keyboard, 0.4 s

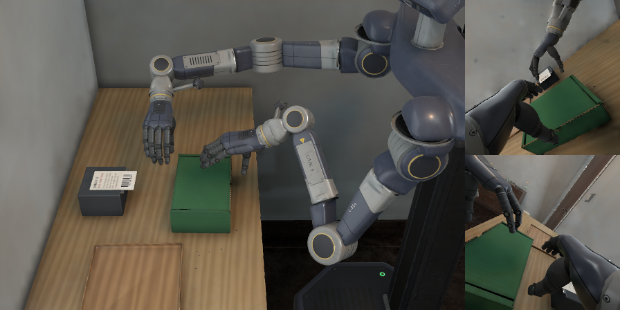R -169 922 1178, 7 93 -37, -6 -37 -93, 84, tips 14 -2 125, 21 97 126, 4 96 125, -12 97 122, -28 97 106. L -18 921 1131, -36 93 1, 93 36 -1, 96, tips 15 9 124, 21 -103 125, 4 -103 125, -13 -103 122, -27 -100 105. Base. Camera 1830, 0 62 79, 100 0 0

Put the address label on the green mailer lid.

R> x1 little 0 2 0 L> x5 thumb 0 1 0 index -2 -1 0 middle 0 20 -3 ring 0 9 1 little 0 3 2
